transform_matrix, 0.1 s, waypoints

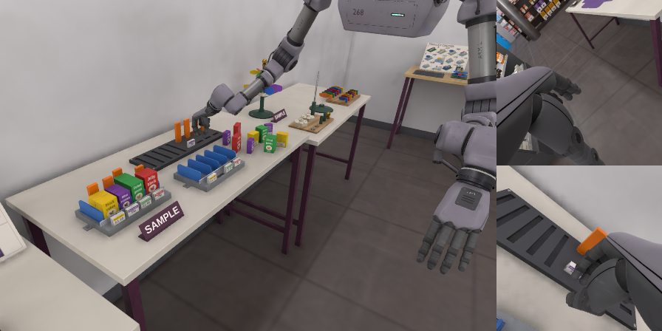R 284 -603 99, 0 -1 -100, 17 -98 1, 19, tips 15 30 125, 22 64 126, 5 64 125, -11 40 66, -27 37 59. L 487 386 220, 0 0 -100, -100 0 0, 96, tips 15 12 123, 26 -105 124, 5 -106 125, -16 -106 122, -40 -102 103. Base. Camera 1129 427 660, -66 -58 -47, -68 74 4
right matrix: 0.985 0.172 0.003 0.284 0.173 -0.985 -0.009 -0.603 0.002 0.009 -1.000 0.099; gripper: 0.019; thumb: 0.015 0.030 0.125; index: 0.022 0.064 0.126; middle: 0.005 0.064 0.125; ring: -0.011 0.040 0.066; little: -0.027 0.037 0.059
left matrix: 0.000 -1.000 0.000 0.487 -1.000 0.000 -0.001 0.386 0.001 0.000 -1.000 0.220; gripper: 0.096; thumb: 0.015 0.012 0.123; index: 0.026 -0.105 0.124; middle: 0.005 -0.106 0.125; ring: -0.016 -0.106 0.122; little: -0.040 -0.102 0.103
base: 0.000 0.000 0.000

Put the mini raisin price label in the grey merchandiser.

right matrix: 0.984 0.178 0.024 0.288 0.180 -0.982 -0.060 -0.667 0.013 0.063 -0.998 0.079; gripper: 0.020; thumb: 0.015 0.029 0.124; index: 0.022 0.063 0.126; middle: 0.005 0.065 0.125
left matrix: 0.000 -1.000 0.000 0.487 -1.000 0.000 -0.001 0.387 0.001 0.000 -1.000 0.219
base: 0.000 0.001 0.001
